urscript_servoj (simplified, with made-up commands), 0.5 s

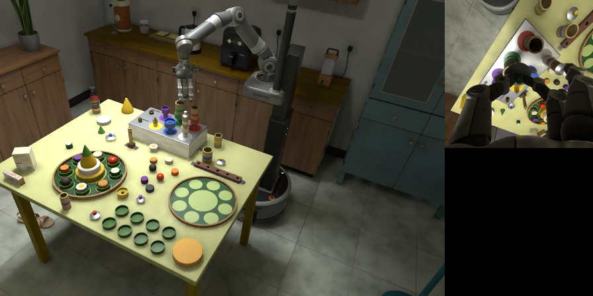R joints -27 36 41 81 -44 82 -78, 412 507 1180, -4 5 -100, -55 83 6, 12, tips 0 -18 176, 30 97 176, 0 17 178, -30 99 175. Torso joints 872. Base. Camera -433 2090 2133, 27 -75 -60, -92 -39 8
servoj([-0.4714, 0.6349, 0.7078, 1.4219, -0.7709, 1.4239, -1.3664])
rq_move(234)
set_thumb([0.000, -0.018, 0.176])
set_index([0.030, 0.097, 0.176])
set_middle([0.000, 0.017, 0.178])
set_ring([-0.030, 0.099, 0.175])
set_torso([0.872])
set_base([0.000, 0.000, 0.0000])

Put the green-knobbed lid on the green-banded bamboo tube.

servoj([-0.4709, 0.7026, 0.6787, 1.3756, -0.7920, 1.3962, -1.3880])
rq_move(255)
set_thumb([0.000, -0.011, 0.173])
set_middle([0.000, 0.007, 0.174])
set_base([0.000, 0.000, 0.0002])
